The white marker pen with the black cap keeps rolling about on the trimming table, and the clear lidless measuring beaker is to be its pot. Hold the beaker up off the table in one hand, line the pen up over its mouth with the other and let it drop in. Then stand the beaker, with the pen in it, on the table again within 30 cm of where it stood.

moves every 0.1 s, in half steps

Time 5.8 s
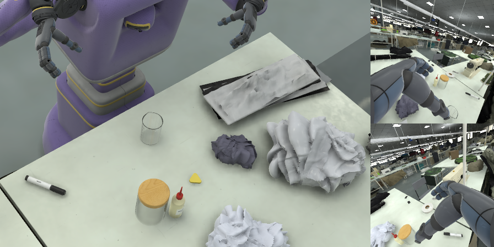C552 R458767503572558462452501412083t517489604i526592607m507592607e385796537 L572784563427559467465509593082t517511604i526408607m507408607e603822644

R500498504t500501500i500499500m500499500 L500498504
R500506498500500502500t500511501i500488500m500488500 L498506502
R498520492502498504500 L492518498
R499544480506498508500t500514501i500489500m500489500 L486540492500498502500
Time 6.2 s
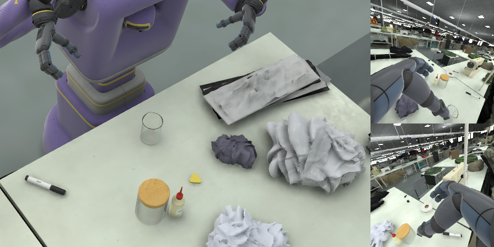C552 R458769502571560463453501412070t517498605i526583607m507583607e386798537 L571786562427559467465509593082t517511604i526408607m507408607e602824644

R497568468508496512500t500513500i500489500m500489500 L478562485500498504500
R497586462508496516500t500508500i500492500m500493500 L474576481500498504500
R495594460508496518500t500511500i500493500 L473580479500496504500
R495598460510496518500t500503500i500495500m500495500 L472584481500496504500
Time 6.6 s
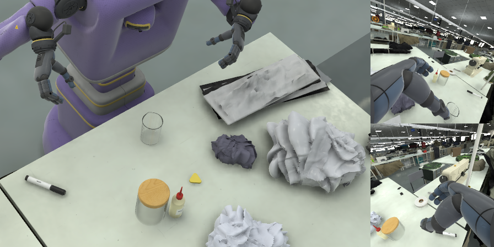C552 R457791492564571470455502411045t517512606i526572607m507572607e387811539 L565804557426557465462507592082t517511604i526408607m507408607e597835647

R495598462510496516500t501511499i500491499m500495499e495546526 L470584481500496504500
R493598466508496516500t502523495i500482496m500490498e493538528 L470584481502496504500
R491598468508496518500t500498500i500499500m500499500 L470586483502496502500
R491600470508496518500i500504501m500504501 L470586483502494502500
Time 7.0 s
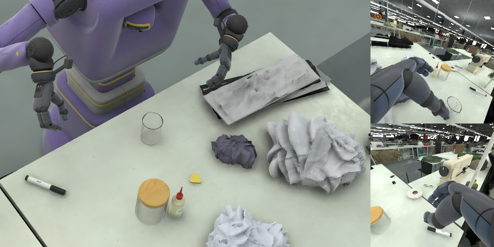C552 R455813484555580477458502409028t518521605i526564606m507564606e386821545 L559823553425555463459505591082t517511604i526408607m507408607e589845651

R489600472506496516500 L468584483502494504500
R487600474506496516500 L466584483502494504500
R487600474506496516500e492510518 L466584483500494504500
R487602476506494516500 L466584483500492502500
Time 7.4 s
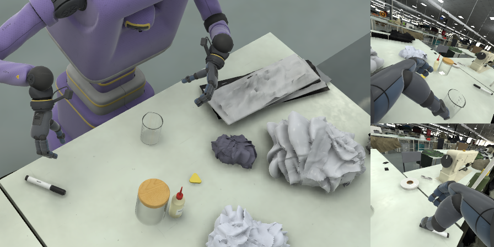C552 R452836478545588483461502408041t517512606i526569607m507569607e385826550 L551842549425554460455503589082t517511604i526408607m507408607e579854655

R485602478504494516500t500499500 L466584485502492502500
R483598480504496516500 L466580485504492502500
R482594482504496516500e502504500 L468578485502492502500
R486576486504496512500e502500496 L472562489502494502500e484510506
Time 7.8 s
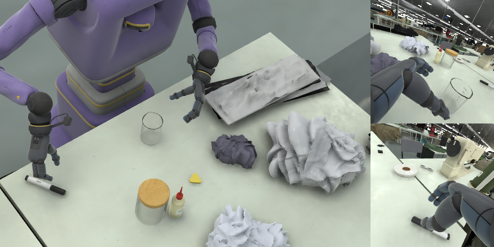C552 R448858473535593487464501407042t517512606i526569607m507569607e385828552 L544860545427553457450501587082t517511604i526408607m507408607e569860657

R490552492502498508500 L480542493502496502500e500500502
R496526498500500504500 L492522498
R498508502500500502500
hold
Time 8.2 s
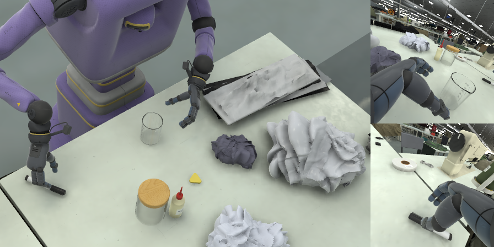C552 R447864472532594488465500406042t517512606i526569607m507569607e385829552 L542864544427553457449500586082t517511604i526408607m507408607e569861657

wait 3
R500494502 L500496504
R500492504 L500494504
hold
hold
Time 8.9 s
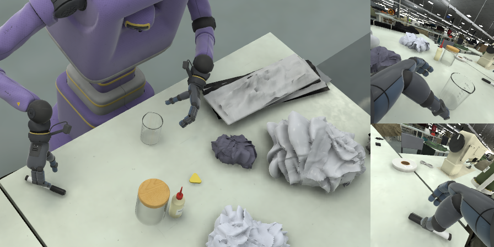C552 R447863472532594488465500406042t517512606i526569607m507569607e385828552 L542864544427553457449500586082t517511604i526408607m507408607e569861657

hold
R504510508t500502500i500498500m500499500 L488502498
R508528512t500508499i500495499m500497499 L472506489
R510542514t500504500i500497500m500498500 L456512481
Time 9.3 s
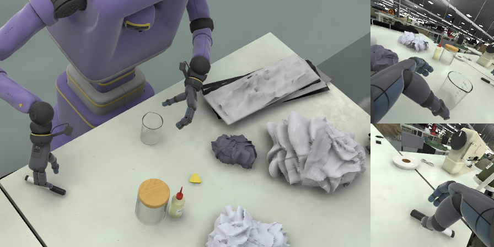C552 R448868473532594488465500406035t517516605i526566606m507566606e386830553 L538865542427553457449500586082t517511604i526408607m507408607e567861656

R510548514t500509499i500493499m500496499 L451516477
R508546512t500498500i500501500m500501500 L451516475
R508536506t500503500i500495500m500495500 L455512475
R504524502t500502501 L459510479
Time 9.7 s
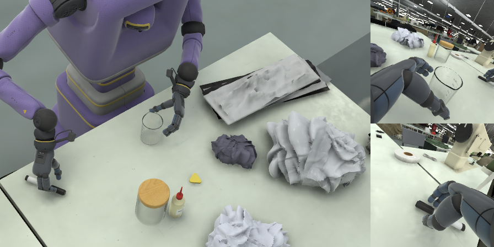C552 R450877475532594488465500406031t517518605i526564606m507564606e388835555 L528868537427553457449500586082t517511604i526408607m507408607e558862650

R502514500 L464510483t500496501i500505500m500505500
R502506502t500503500i500495500m500495500 L476506487
Rt500504500 L484502492i500505500m500505500
Rt500505500i500496500m500496500 Lt500493501i500505500m500505500
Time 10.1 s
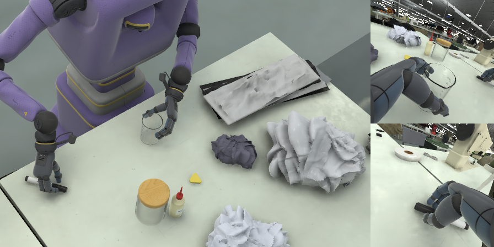C552 R450879474532594488465500406019t517523606i526557606m507557606e389836555 L522870534427553457449500586078t517507605i526413607m507413607e554863647

Ri500496500m500496500 Li500505500m500505500
Rt500504500i500496500m500496500 Lt500495500i500505500m500505500
Rt500505500i500495500m500498500 Lt500497500i500505500m500505500
Rt499500500i500495500m500501500 L500496502t500502500i500499500m500505500
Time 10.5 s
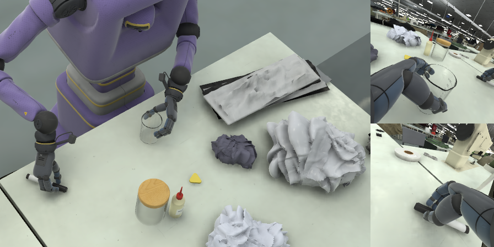C552 R450879474532594488465500406012t517526606i526554607m507554607e389836555 L522870534427553457449500586068t517502606i526418606m507418606e553863647

Ri500495500 Lt500499500i500501500m500501500
Lt500491501i500504500m500502500
Ri500495500 Lt500484501i500509500m500505500
Ri500495500 Lt501482501i500512500m500507500
hold
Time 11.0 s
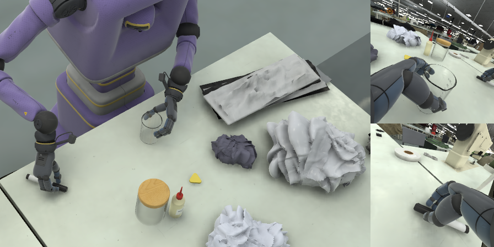C552 R450879474532594488465500406013t517524606i526553607m507553607e389836555 L522870534427553457449500586065t516499606i526419606m507419606e553863647

Rt500505499i500497499m500498499 Lt501484500i500513500m500508500
Rt500509498i500495498m500497499
hold
hold
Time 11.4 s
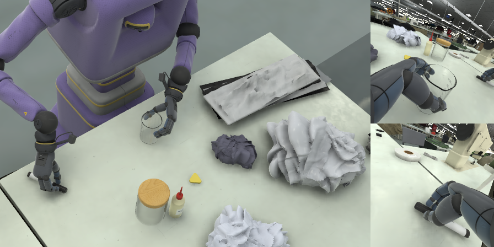C552 R450879474532594488465500406010t517527606i526552606m507552606e389836555 L522870534427553457449500586064t516499606i526419607m507419607e553863647

Rm500497499
hold
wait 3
R500498502
hold
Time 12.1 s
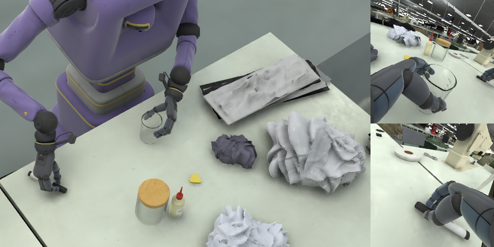C552 R450879474532594488465500406009t518527606i526552606m507552606e389836555 L522870534427553457449500586064t516499606i526419607m507419607e553863647

hold
R500488504 L500496502
R500474504500498500500e492484492 L500494502
R504454504498498498500i500496499e490478488 L500488502t502483501m500507500
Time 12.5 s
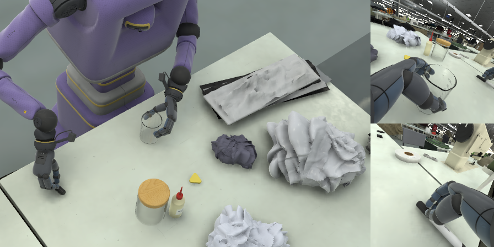C552 R450876475532594488466500406002t517532604i526549605m507549605e388835555 L522870534427553457449500586064t516499606i526419607m507419607e553863647

R510440506498498494500t500503499i500497499 L500484504
R524438515498494486500t500503499i500497499m500499500 L500484504
R537444523499490478500t500500501i500498501m500498501 L502484504
R547452529499488472500 L502484502
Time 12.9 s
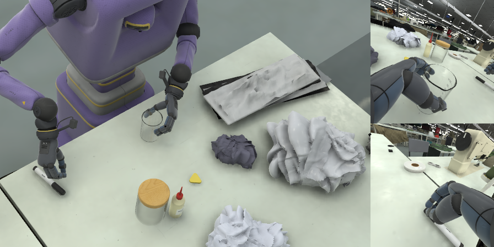C552 R455865477542590489470502405000t517534604i526547605m507547605e386833555 L522867534427553457449500586065t517500606i526419607m507419607e553862647

R553456533499486466500t500500501i500498501m500498501 L500484502
R555456535497486464500t500502501i500497501m500497501 L500484502
R551460533497488468500 L500484502
R530476519498492482500t500502499i500498499m500499499e502504504
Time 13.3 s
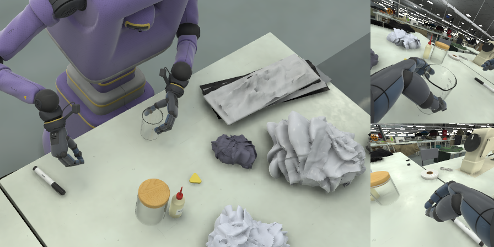C552 R467856484563577492480507402000t517534606i526545607m507545607e387837559 L522864534427553457449500586065t517499606i526419607m507419607e553862646

R510490506t501509497i500493497m500496498
Rt501515494i500490494m500494497
Rt501512496i500492496m500495498
R494498500500504502500t501504498i500499498m500502500
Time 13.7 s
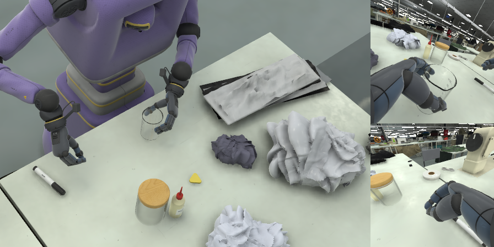C552 R468855484565576493482507402000t517537605i526543606m507543606e387836559 L522864534427553457449500586065t517499606i526419607m507419607e553862646

R486500496502510506500t500488501i500513501m500511501
R474504489504516512500t500476501i500519501m500520501
R464508483504522518500t500476501i500522501m500522501
R458510481503528520500i500515500m500515500
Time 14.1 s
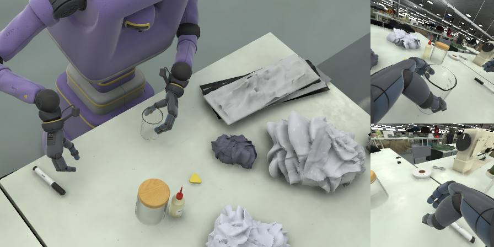C552 R463857482558581488470507405028t517518606i526561607m507561607e387836558 L522864534427553457449500586065t517499606i526419607m507419607e553862646

R454512481505530522500
R455512479505530522500
R455512479505530522500 Lt503483500
R456510481503530520500e509488474
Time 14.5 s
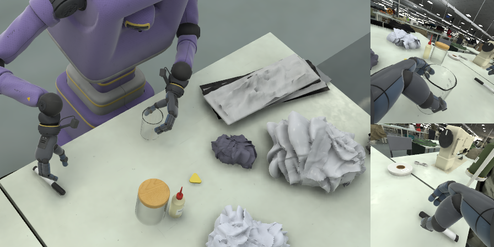C552 R451861476538590480446504416042t517511606i526569607m507569607e389835554 L522864534427553457449500586064t517499606i526419607m507419607e553862646

R458508483503528520500
R466506489504520516500
R478504493502514510500
hold
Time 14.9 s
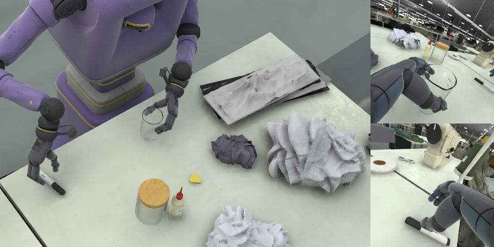C552 R445863473526594477435500424042t517511606i526569607m507569607e390834550 L522864534427553457449500586064t518499606i526419607m507419607e553862646

R498498502500502502500
hold
Lt501484500
Rt500501500i500499500m500499500
R506510504t500506499i500496499m500498499
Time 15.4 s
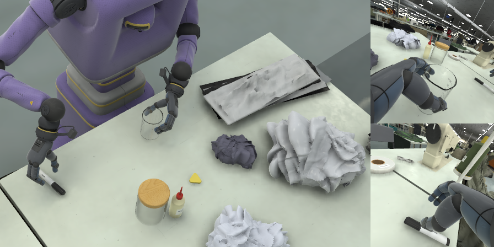C552 R445863473526594477434500424041t517512606i526569607m507569607e391834550 L522864534427553457449500586064t518500606i526419607m507419607e553862646

R512528506500498500500t500503500i500498500m500498500
R516548510500496500500t500506499i500496499m500498499 L500496502
R520560511500496500500t500499500i500499500m500499500
R516556508
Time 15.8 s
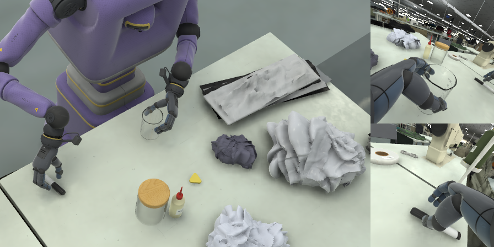C552 R448873474526594478436500423034t517516605i526566606m507566606e393838552 L522864534427553457449500586064t518500606i526419607m507419607e553862646

R510544504t500503500i500496500m500496500e512516504
R506530502
R504518500t500504500i500495500m500495500
R502508500t500503500i500496500m500496500 Lt500483501
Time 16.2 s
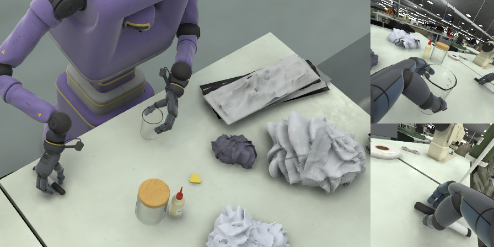C552 R450880474526594477436499423027t517519605i526561606m507561606e395841552 L522864534427553457449500586064t518500606i526419607m507419607e553862646

Rt500503500i500496500m500496500
R502506506502498498500i500496501m500496501
R502506506t500503501i500496501m500496501
Ri500496500m500496500
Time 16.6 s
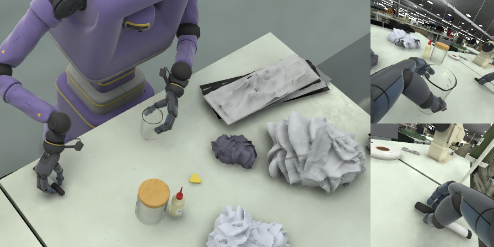C552 R450880474526594477437499423021t517521605i526558607m507558607e395841552 L522864534427553457449500586064t516500606i526419607m507419607e553862646

Rt499504500i500495500m500495500
Rt499505500i500495500m500495500
Rt500505500i500495500m500495500
Rt500500499i500495500m500500499
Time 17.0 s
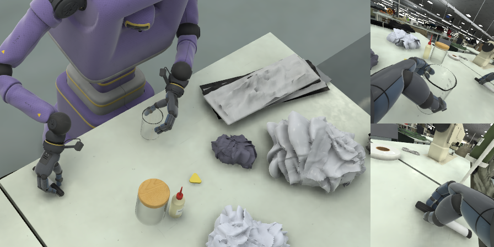C552 R450880474526594477437499423014t517525606i526555607m507555607e395841552 L522864534427553457449500586064t516500606i526419607m507419607e553862646

Ri500494500
Rt500508498i500496498m500497499
Rt501515497i500492497m500496499
Rt502519495i500488495m500494498
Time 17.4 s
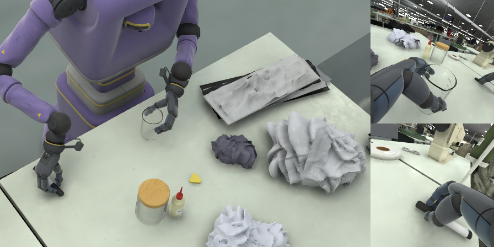C552 R450880474526594477437499423012t517526606i526554606m507554606e395841552 L522864534427553457449500586064t516500606i526419607m507419607e553862646

hold
Rt501516495
R502496506 L500496502
R502484506 L498494500
R502460506500500498500 L496490498
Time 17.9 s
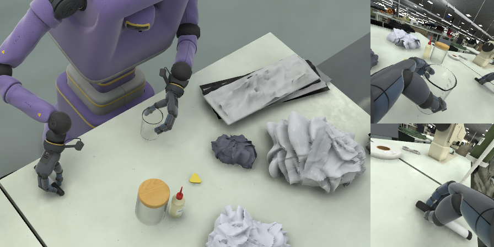C552 R450879474527594478437500423011t517527606i526553606m507554606e395840552 L522864533427553457449500586064t516500606i526419607m507419607e553862646

R506440506498498496500t500511497i500491497m500495499 L494488496e510492490
R518440510496492488500 L494486496e516488488
R530446515495488480500 L494488496t502483500e514490486
R537452521491486474500m500496498 L494488496e512490486
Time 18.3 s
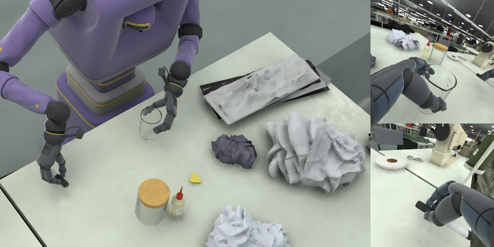C552 R454868476536591477441503419011t517526606i526553607m507553607e393838552 L521862532427553457449500586064t516500606i526419607m507419607e555860644

R543456523489484470500 L494486494e512490486
R545458525491482468500 L492486494e512490486
R545458525491482470500 L492486496e510490486
R545458525489482468500 L492486496e510490486
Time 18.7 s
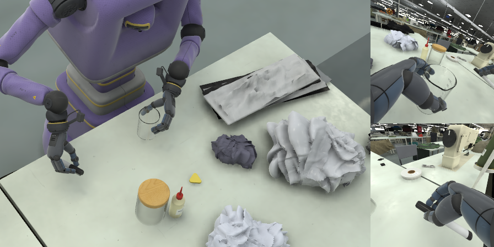C552 R464859480558578477453509412011t517526606i526553607m507553607e391840557 L519860530427554457449500586064t517499606i526419607m507419607e558859641

R545458527491480468500 L494486496e510490486
R543456527491480468500 L494488496500502500500e510490486
R543456525491482468500 L494488494e510488486
R541456527491482468500 L492486494e510488484
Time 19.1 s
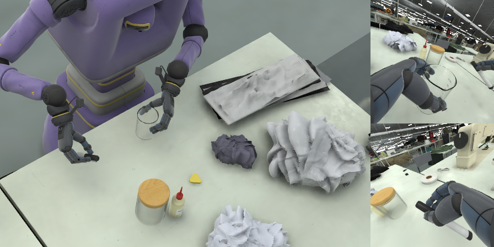C552 R474849486578560482469512406011t517526606i526553607m507553607e391843562 L518858529427554457450500586064t517499606i526419607m507419607e560856638

R541454529491482468500 L492486496e510488486
R541454531493480468500 L492488496e510488486
R539454531493480470500 L492488496e508488486
R537454533493480468500 L492488494e508488486
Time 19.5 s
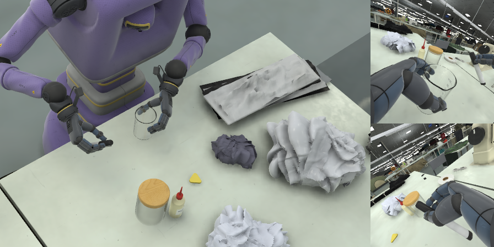C552 R484840492591540491485511402011t517526606i526553607m507553607e391845564 L516856527427554457450500586064t517499606i526419607m507419607e562854635

R539454535493480468500 L492486494e508488486
R539454535495480468500 L492486496e508488486
R537452537495480468500 L492486496e508488488
R537452541495480468500 L494490498e510488490
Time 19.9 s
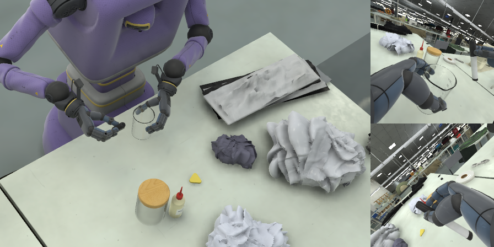C552 R491831498598519502501509400011t517526606i526553607m507553607e392845564 L515854526427554457449500586064t517499606i526419607m507419607e563852633

R537454543495480468500 L496492500e510490492
R537456545495482468500 Le508494496
R539458547495480470500
R541462551497480470500
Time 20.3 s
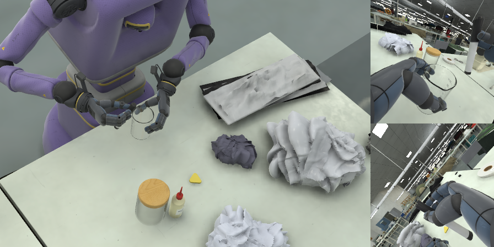C552 R501820509598493518519502402011t517526606i526553607m507553607e394846562 L514853525427554457449500586064t517499606i526419607m507419607e565850632

R543464553497480468500
R543468555497480468500
R541472553497482472500
R531480543499486478500
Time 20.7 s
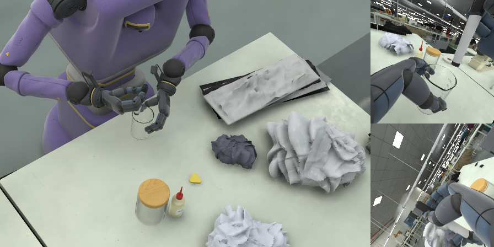C552 R510813520590472533532493405011t517526606i526553607m507553607e399847558 L514853525427554457449500586064t517499606i526419607m507419607e565850632

R521486531500490486500
R510492516500496494500
hold
hold
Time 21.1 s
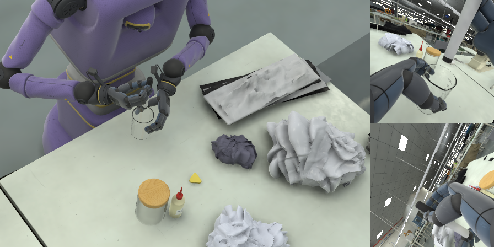C552 R513811524587466536535491407011t517526606i526553607m507553607e401848556 L514853525427554457449500586064t517499606i526419607m507419607e565850632

hold
R502510504
R502526504
R500538504
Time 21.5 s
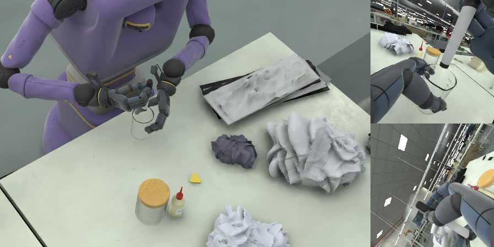C552 R513815524587466536535491407011t517526606i526553607m507553607e400847556 L514853525427554457449500586064t517499606i526419607m507419607e565850632

R500544504t499509498i500494498m500497499
R500538504t500503499i500498499m500499499
R500526504t500499500i500501500m500501500
R500512504t500497500i500503500m500503500
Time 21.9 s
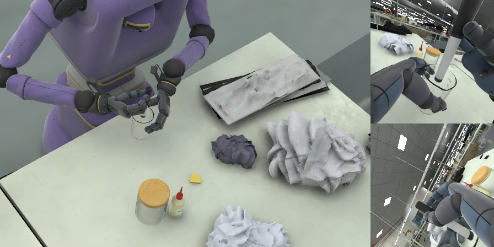C552 R513823524587466536535491407014t517524606i526554607m507554607e398845554 L514853525427554457449500586064t517499606i526419607m507419607e565850632

Rt500495500i500505500m500505500
Rt500488500i500511500m500513500
Rt500491500m500510500
hold
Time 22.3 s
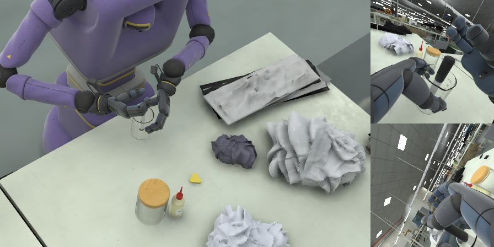C552 R513823524587466536535491407033t517515606i526564607m507564607e398845554 L514853525427554457449500586064t517499606i526419607m507419607e565850632

hold
Rt500500499
hold
R500498502t500496500i500505500m500505500 L500498502
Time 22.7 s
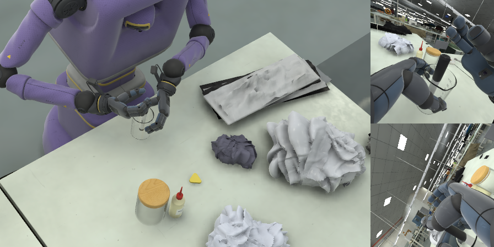C552 R513823524587466536535491407036t517514605i526566607m507566607e398845554 L514853525427554457449500586064t517499606i526419607m507419607e565850632

R492498498t500484500i500517500m500517500 L500508502
R480496493t500477499i500525500m500525500 L500520504
R462492485t500480498 L500536504
R446486481 L500550504
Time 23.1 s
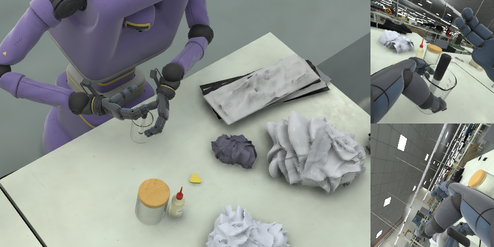C552 R507822521587466536535491407082t517492605i526590607m507590607e394840553 L514859525427554457449500586064t517499606i526419607m507419607e564852633

R437478476 L500552502
R435470474 L500546502
R437468474e456422491 L500534504e496504504
R443470479 L500522504e500500502
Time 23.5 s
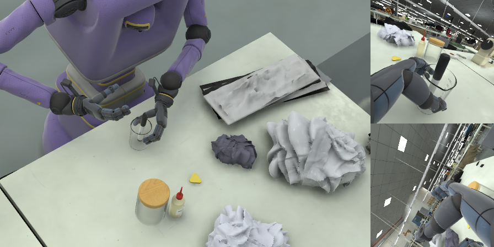C552 R493817516587467536536491407083t517489604i526592607m507592607e383822550 L514869525427554457450500586064t517499606i526419607m507419607e562854635

R456474485 L502510502500498500500
R472482491 L500504502t502488501i500509500m500505500
R486490498 L500502502t501496500i500503500m500502500
R494494502 Lt500501500i500499500m500499500
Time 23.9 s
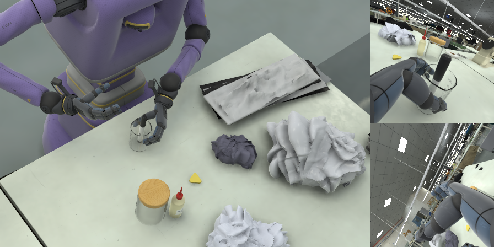C552 R488814513587466536536491407083t517489604i526592607m507592607e379814550 L514870525428554457449501586066t517501606i526419607m507419607e561854635

Lt500503500i500497500m500497500
Lt500504500i500495500m500495500
L500500502t500510498i500489500m500490500
Lt500508499i500492500
